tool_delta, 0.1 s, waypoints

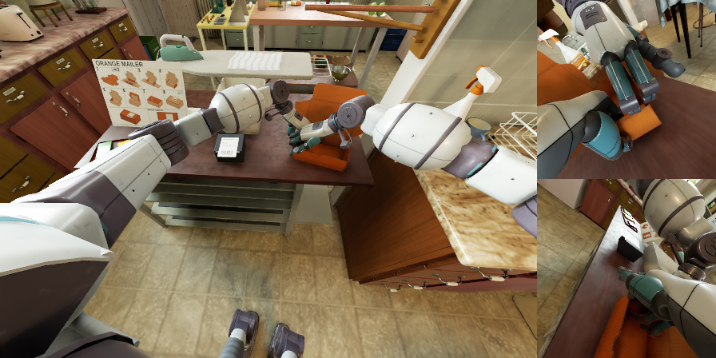R 174 551 535, 12 98 17, -93 5 38, 0, tips 83 118 98, 33 101 129, 6 104 136. L 136 594 627, 2 100 7, -96 0 29, 5, tips 21 -51 152, 30 -76 154, 6 -78 153. Base. Head 18 55. Camera 624, 0 82 58, 100 0 0

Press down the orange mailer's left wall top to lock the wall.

R504499518501501500500i500500500m501501501 L500500502500500500495t501494498i500507498m500502500 B500500500 E501499
